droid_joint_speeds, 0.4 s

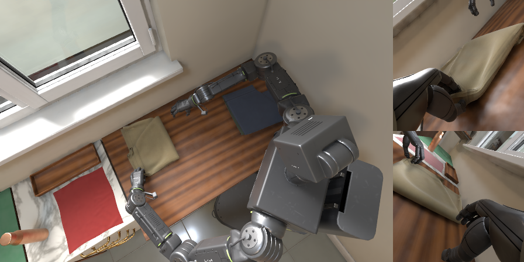R joints 68 58 -89 103 50 -27 30, 567 -184 86, 21 14 -97, 81 53 25, 57, tips 12 5 104, 18 74 105, 3 74 105, -10 74 102, -24 75 92. L joints 39 35 -43 72 87 -45 -49, 610 173 19, 17 -22 -96, -59 76 -28, 7, tips 14 -36 100, 17 -53 103, 3 -58 104, -11 -59 102, -23 -60 92. Torso joints 707. Base. Camera 241 202 1068, 20 -32 -93, -91 -42 -5

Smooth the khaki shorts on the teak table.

[0.00, 0.00, 0.00, 0.00, 0.00, 0.00, 0.00, 0.29, 0.000, 0.000, 0.000, 0.000, 0.000, 0.000, 0.000, 0.000, 0.000, 0.000, 0.000, 0.000, 0.000, 0.000, 0.000, -0.10, -0.05, 0.13, -0.04, 0.20, 0.08, -0.28, 1.00, -0.004, 0.012, 0.012, 0.001, 0.005, 0.001, 0.000, 0.006, -0.001, 0.000, 0.018, 0.000, 0.000, 0.015, 0.000, 0.000, 0.000, 0.000, 0.000]
